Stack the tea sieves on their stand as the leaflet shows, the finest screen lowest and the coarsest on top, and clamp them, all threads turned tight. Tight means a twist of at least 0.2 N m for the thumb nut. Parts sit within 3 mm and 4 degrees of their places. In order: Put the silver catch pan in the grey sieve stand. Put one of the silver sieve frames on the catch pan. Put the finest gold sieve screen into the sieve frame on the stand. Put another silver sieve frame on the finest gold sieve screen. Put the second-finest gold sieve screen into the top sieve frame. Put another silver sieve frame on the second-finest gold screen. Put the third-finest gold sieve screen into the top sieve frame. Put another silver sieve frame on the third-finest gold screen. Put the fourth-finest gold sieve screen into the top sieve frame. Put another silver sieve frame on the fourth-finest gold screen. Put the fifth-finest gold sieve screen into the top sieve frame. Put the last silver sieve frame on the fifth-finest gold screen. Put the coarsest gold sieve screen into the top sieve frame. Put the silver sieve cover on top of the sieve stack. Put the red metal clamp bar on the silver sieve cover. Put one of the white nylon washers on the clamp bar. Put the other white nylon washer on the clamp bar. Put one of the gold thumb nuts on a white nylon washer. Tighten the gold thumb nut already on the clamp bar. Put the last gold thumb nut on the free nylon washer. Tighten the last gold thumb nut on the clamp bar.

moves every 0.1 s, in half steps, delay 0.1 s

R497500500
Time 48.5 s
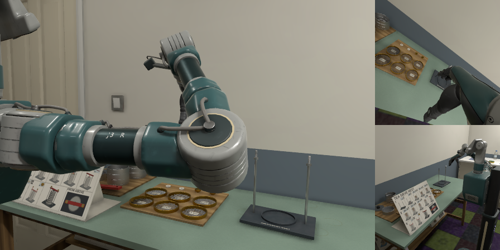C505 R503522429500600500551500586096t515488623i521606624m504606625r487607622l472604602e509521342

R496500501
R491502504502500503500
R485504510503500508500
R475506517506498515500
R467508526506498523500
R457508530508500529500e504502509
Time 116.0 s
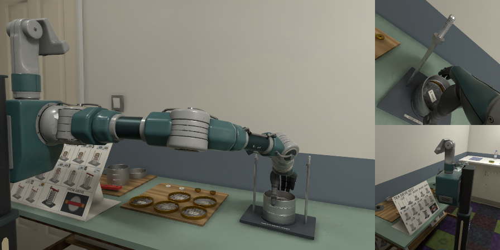C505 R577583464496600504546498589096t515483620i521614620m504611623r487612619l473606601e499520401

R475446464497500499500i500497501
R455456442497498497500t500502501i500498501m500499501r500499500l499503498
R434478430497496497500t500507503i500496502m500497501
R415500436497492497500t500501500i500501499m500499500
R398512457497488497500i500499501
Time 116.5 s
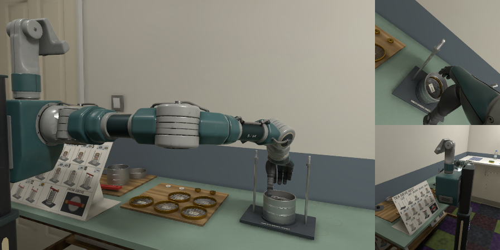C505 R566574451499600501545499589096t515486622i521610621m504610623r487612619l473607600e488515382

R391516485499484498500t500497499m500501500
R390520506500480500500i500499501l499501499
R392522524498478501500
R392522537498478501500
R395522547500478500500l500502499
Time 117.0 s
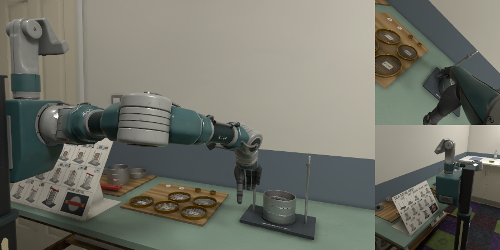C505 R541578450500600500532500595096t515483621i521610622m504611623r487612619l472606601e478512371

R399522550501476502500
R399522552501476502500
R400522553500476500500l499502498e506498504
R398522554500478500500e512498511
R400522553501478502500
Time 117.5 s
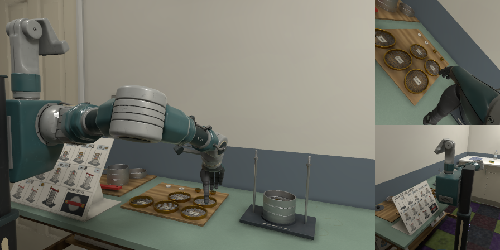C505 R514583462500600500511500599096t515483621i521610622m504611623r487612619l472608600e476510370

R399522552501476502500l499504497
R399522552500476500500l499504498
R397522552500478500500
R397522552500478500500l500501499e541508545
R399522552501476502500e545518550
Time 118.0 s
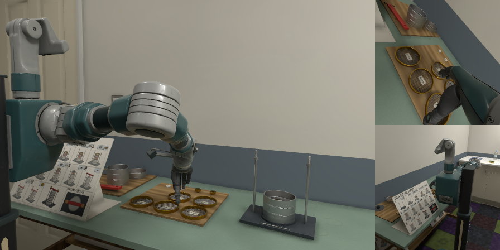C505 R488588476500600500490500600096t515483621i521610622m504611623r487612619l472609599e483508377

R399522552501476502500e548528560
R401522549500478500500e548532572
R404520548500480500500e547536575
R419516541500482500500
R439512532500486500500
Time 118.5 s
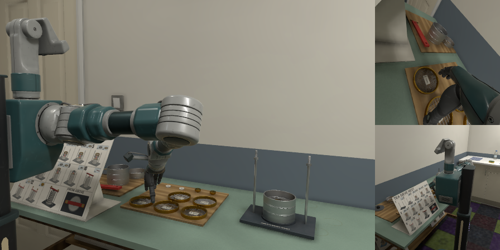C505 R460594490500600500468500595096t515483621i521610622m504611623r487612619l472609599e498517398

R460510518500492500500
R481506507
hold
hold
hold
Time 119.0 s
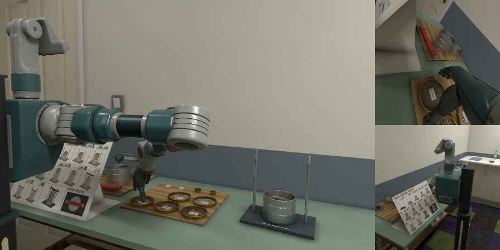C505 R454595493500600500464500593096t515483621i521610622m504611623r487612619l472609599e500519403

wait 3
R498502501
hold
hold
R498502501
hold
R498504501
R497516499503498501500
R497530499505498502500t500503502i500497502m500497502r500498501l500497502
R498538501t500505503i500495503m500494503r500496503l500495503
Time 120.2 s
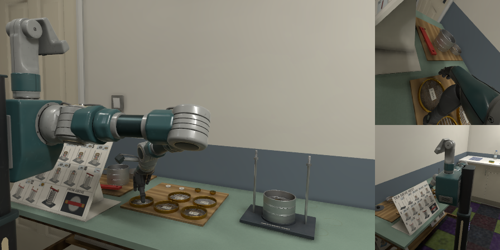C505 R454597494500600501463499593096t515483621i521610622m504611623r487612619l472609599e500519403

R498536501i500493503m500494502l500495503
R498522501t500506502i500494502m500494501r500495502l500497502
Rm500495500r500494500
Ri500495500m500495500r500495500
Ri500495500m500494500r500495500
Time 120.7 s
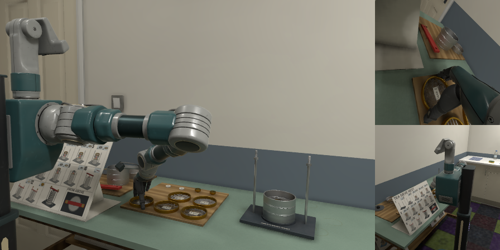C505 R454602494499600502463497593096t514486622i521602625m504605625r488603622l472603603e501520406

Rt501506502i500495500m500494501r500495500
Ri500495500m500493501r500495500
Rt501501501i500495500r500495500l500503498
Ri500500501r500495500
Ri500501500m500494500r500495500l500503498
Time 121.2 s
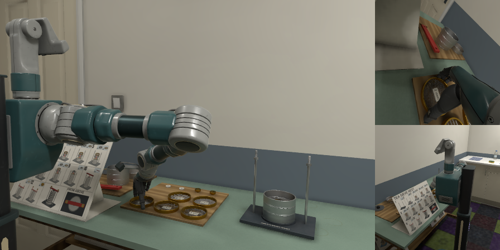C505 R454602494499600503463497593096t514486622i521595625m504602625r488595621l472605601e501520406

Rr500495500
Ri500502500m500494501r500499500
Rm500493501
Ri500501500
Ri500501500
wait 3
Rm500494501
Ri500501500
hold
Rt501507502i500498500m500498500
Rt501518504i500492501m500495500r500498500
Rt501529505i499486502m501492500r500497500l500499501
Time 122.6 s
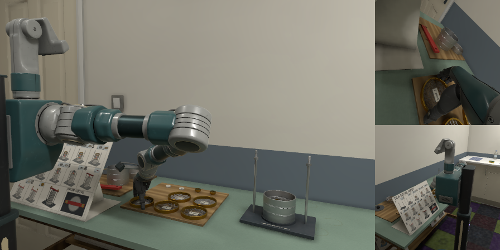C505 R454602494499600503463497593096t514486622i521598626m504598625r487593621l472607600e501520406

Rt501533505i499487502m501490501
Rt501534505i500487501m500488500r500495500
Ri500485500l500499501
Rt501533504
Rr501494500l500499501
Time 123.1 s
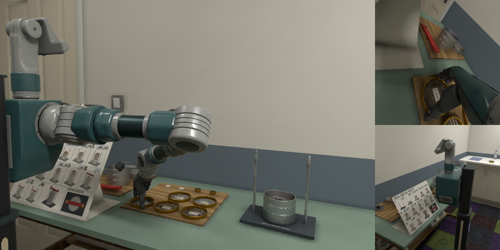C505 R454602494499600502463498593091t514489623i521594626m504596625r487593621l472606601e501520406

hold
R500508500l500498501
R500496500
R501480497
R507454496503504501500l500502499
R521434487502506499500
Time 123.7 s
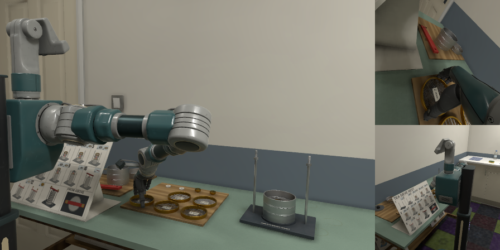C505 R454599494499600502463498593090t516490624i521594626m503596625r487592621l472603603e500520404

R550438472500512500500t498532504e463472422
R577452459500518500500l500499501
R594470453500522500500
R599482449499524498500
R603488448499524498500e448482442
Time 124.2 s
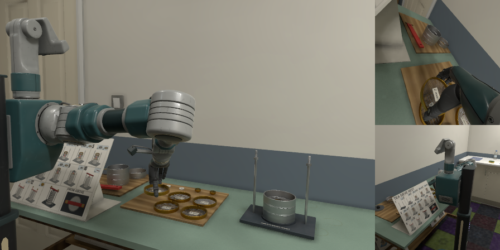C505 R475586483499600503479497598090t515490624i521594626m503596625r487592621l472604602e487510382

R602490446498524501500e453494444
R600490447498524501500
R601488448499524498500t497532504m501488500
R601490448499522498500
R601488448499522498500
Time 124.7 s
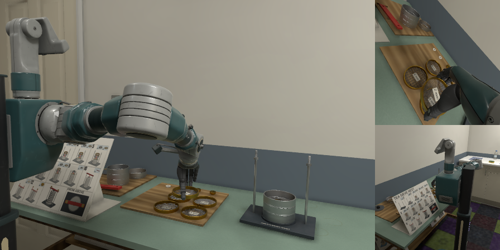C505 R499583470500600502499498600090t515490624i521594626m504596625r487593621l472604602e479509372

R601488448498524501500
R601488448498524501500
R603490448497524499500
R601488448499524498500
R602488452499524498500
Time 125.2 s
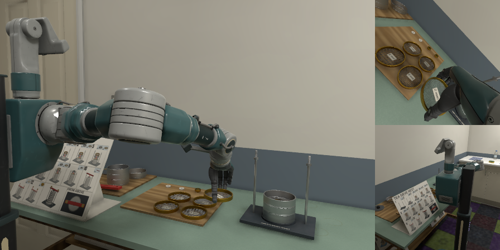C505 R526580456500600501520499598090t514490624i521594626m504596625r487593621l472604602e475511369

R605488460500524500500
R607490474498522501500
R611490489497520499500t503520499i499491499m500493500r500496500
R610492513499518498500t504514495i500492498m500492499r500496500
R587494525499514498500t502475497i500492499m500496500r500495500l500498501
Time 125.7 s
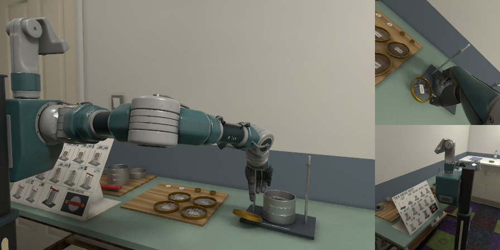C505 R558576449499600501541499591036t515527626i521575626m504581625r488585621l472604602e485515379

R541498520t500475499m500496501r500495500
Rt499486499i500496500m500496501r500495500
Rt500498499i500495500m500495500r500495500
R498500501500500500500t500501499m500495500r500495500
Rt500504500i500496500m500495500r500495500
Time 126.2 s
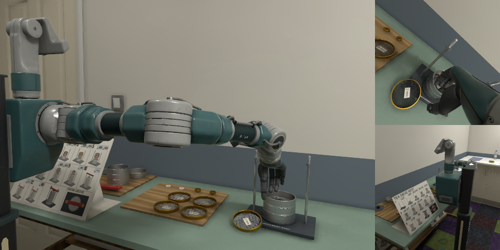C505 R564576452500600500543500590049t515506625i521567625m504574625r488577621l472602604e489515383

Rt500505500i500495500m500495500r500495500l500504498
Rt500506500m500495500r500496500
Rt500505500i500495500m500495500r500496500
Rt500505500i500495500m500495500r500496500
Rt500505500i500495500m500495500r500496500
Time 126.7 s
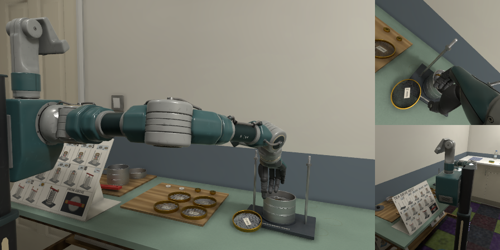C505 R564576452500600500543500590034t515514625i521560625m504566625r488570621l471606601e489515383

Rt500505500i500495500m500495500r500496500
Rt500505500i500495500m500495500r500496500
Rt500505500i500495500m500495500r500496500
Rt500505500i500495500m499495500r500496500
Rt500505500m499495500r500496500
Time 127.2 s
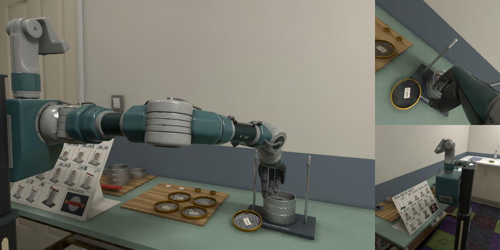C505 R564576452500600500543500590019t515522625i521553626m504558626r488563621l471606601e489515383

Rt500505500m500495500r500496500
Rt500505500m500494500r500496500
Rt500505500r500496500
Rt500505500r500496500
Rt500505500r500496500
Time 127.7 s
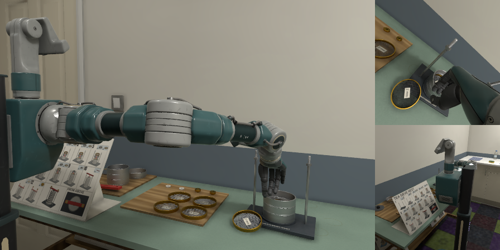C505 R564576452500600500543500590006t515529625i521550626m504551626r488557621l471606601e489515383

Rt500505500r500496500
R497502499500498500500t500502500i500512501m500510500r500505500l500466509
R494502494499492498500t499495500i500515501m500515500r500512500l501468508
R488504489499484496500t499489500i500519500m500518500r500517500
R480506484500476494500t500485500i500518499m500517500r500517500l501501499
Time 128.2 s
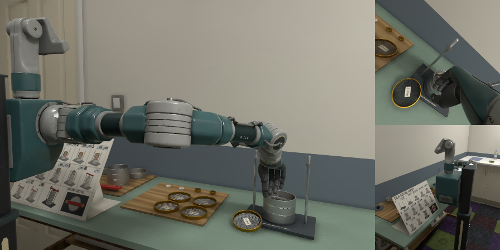C505 R563576451500600500540500592017t515530625i521562626m504562625r488563621l472576610e489516383

R476508481500470494500t500483500i500518499m500518500r500512500l500510500
R476510481500466494500t500482500i500517500m500518500r500515500l501513500
R476512485499464492500t500482500i500517500m500518500r500517500l501512499
R476514487501464491500t500482500i500516500m500517500r500520500l501511497
R477514489502464493500t500483498i500516498m500517499r500518500l500512495
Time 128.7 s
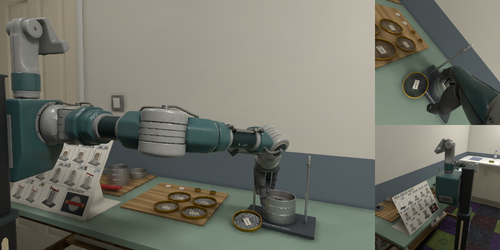C505 R557579446507600502508498600080t515499625i521594626m504594626r488593622l473592608e486520379

R480516490502464493500t500484495i500516495m500517497r500516497l499515492
R479518495502462493500i500511496r500512497
R480518498502462493500l499507496
R482520502502464493500l499505497
R484522503504464494500l500503498
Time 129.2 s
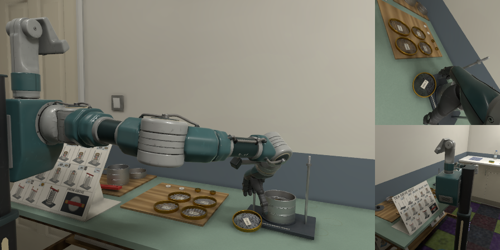C505 R553583445512599507474496596096t515484620i521610622m503611623r488611619l472607600e486524379

R483522506504464494500l500502499
R484524510504464494500
R485524512504464494500
R487526513504462494500
R489526517505464496500
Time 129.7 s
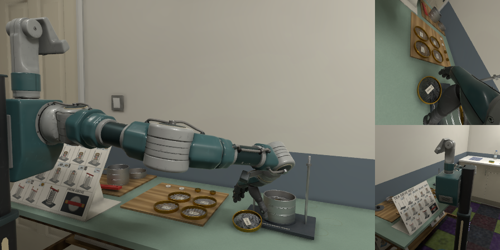C505 R549589448513598517443494582096t515483620i521610621m503611623r488612619l472608600e490528384

R489526517505466496500
R490524514505468496500
R491518511503476497500
R494512508502484499500
hold
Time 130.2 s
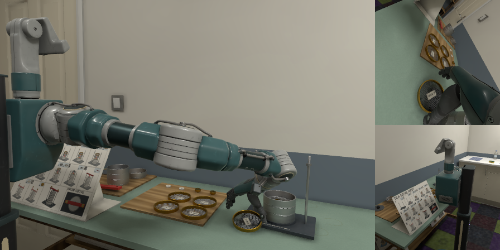C505 R547594451510597523424492565096t515483620i521610621m503611623r488612619l472608600e494529391

hold
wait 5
R497502503
hold
hold
hold
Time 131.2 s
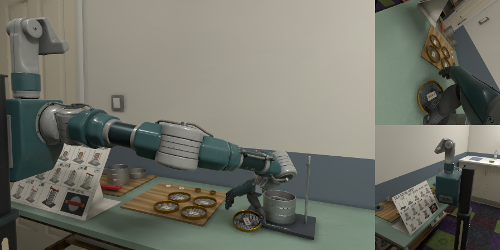C505 R547594452509597523424492564096t515483620i521610621m503611623r488612619l472608600e494529392

R499510503501500497500
R501520504
R503526508
R503528508
R500528506
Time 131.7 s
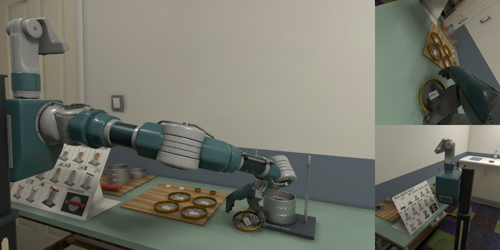C505 R548599453510597524423492564096t515483620i521610621m503611623r488612619l472608600e496529394

R500524506
R499514504
hold
hold
Rt500501501i500498501m501497501r500497502l500495503
Rt500503502i500496502m501495502r500495503l500493504
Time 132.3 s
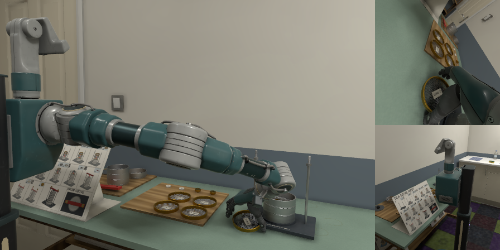C505 R548602454510597524424492564096t515483620i521610622m504611623r488612619l472608600e497529396

Rt500504502i500496502r500494502
Rt500504502i500496502m500496501r500494501l500496502
Rt500504502m500497501r500495500l500494503
Rt500504501i500497501m500494500r500495500l499494502
Rt500504501i500498501m500494500r500495500l499495502
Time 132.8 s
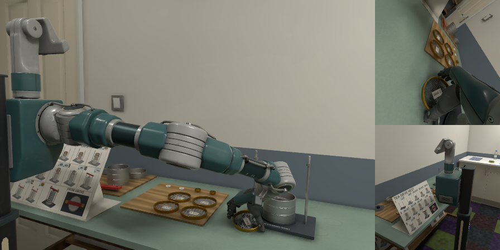C505 R548602454510597524424492564096t515488623i521605624m504604625r488603622l473595607e497529396

Rt500507501i500498501m500495500r500495500l500496501
Rt500503501i500493500m500500501r500495500l500492501
Ri500496501m500499501r500498500l500496500
Rt500514504i500497501m500495500l500510497
Rt500526504i500493502m500492500r500497501
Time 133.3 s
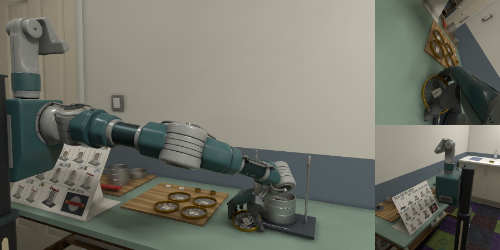C505 R548602454510597524424492564096t515489623i521600625m504602626r488597621l472585609e497529396

Rt500532503i500486503m500490500r500495501
Ri499484503m500489500
Rt499528502i499484503m500487500
hold
Rl500499500
R498498501
R497486499
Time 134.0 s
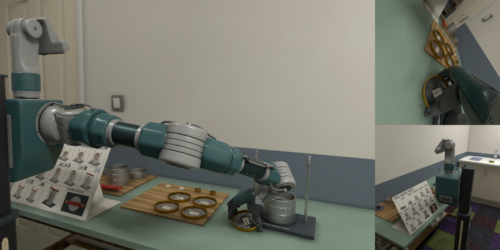C505 R548602454510597524424492564091t516495625i521601626m504601625r487598622l473596606e497529396

R497474499500502500500t498527502r501494501
R498458494498510501500
R501450489496518501500
R503452484495526504500
R507460483495534504500
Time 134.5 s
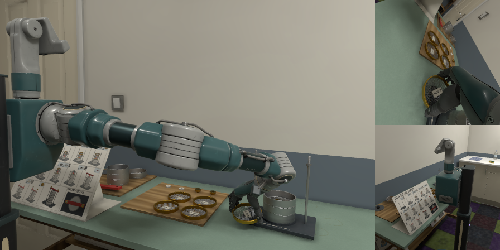C505 R548594452512597522428493569091t515495625i521601626m504601625r487598622l472596606e494528391

R507466483495536504500t497527502
R506470481496536506500
R509472482496538506500
R509472484496538506500
R510474486496536506500
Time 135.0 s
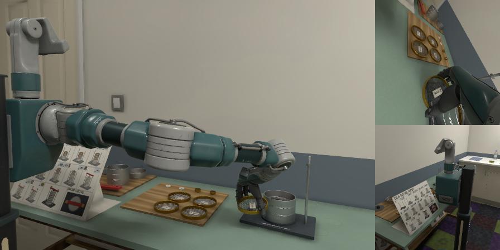C505 R551585447513598512458494591091t514495625i521601626m504601625r487598622l472596606e488526381

R511474488496536506500
R511476490498536505500
R512476492498536505500
R514476493498538507500
R518476498498538507500
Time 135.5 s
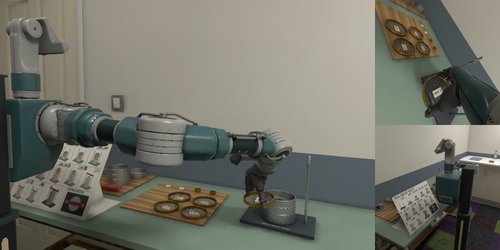C505 R555578444511599505490496599091t514495625i521601626m504601625r487598622l472596606e485522377

R519478500498536507500
R521480505498536507500
R525482512498536507500
R531484521501536508500
R541490539501536508500
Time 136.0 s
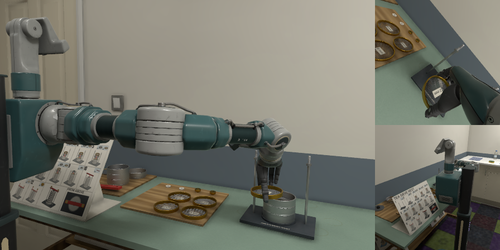C505 R561573445504600500525499597091t514495625i521601626m504601625r487598622l472596606e486517379

R551498556500534506500
R552508571501526504500
R549514574501516502500
R535514560t499526502i498485503m501487501r502494501
R519510538
